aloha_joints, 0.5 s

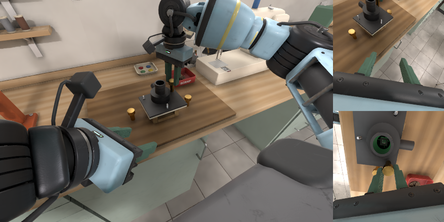R joints 125 43 -85 86 -85 101 -65, 566 -269 1026, 0 0 -100, 95 32 0, 25. L joints 101 16 -60 136 -121 88 46, 361 -67 1062, 36 -64 -68, -88 -48 -1, 56. Torso joints 399. Base. Head -29 45. Camera 188 -39 1307, 63 -34 -70, -48 -88 0
[1.763, 0.276, -1.050, 2.366, -2.108, 1.544, 0.810, 0.51, 2.190, 0.742, -1.475, 1.493, -1.483, 1.767, -1.133, 0.23, 0.399, 0.000, 0.000, 0.000, -0.498, 0.779]

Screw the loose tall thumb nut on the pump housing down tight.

[1.756, 0.280, -1.054, 2.366, -2.111, 1.539, 0.806, 0.51, 2.200, 0.739, -1.503, 1.493, -1.472, 1.743, -0.017, 0.18, 0.401, 0.000, 0.000, 0.000, -0.497, 0.779]
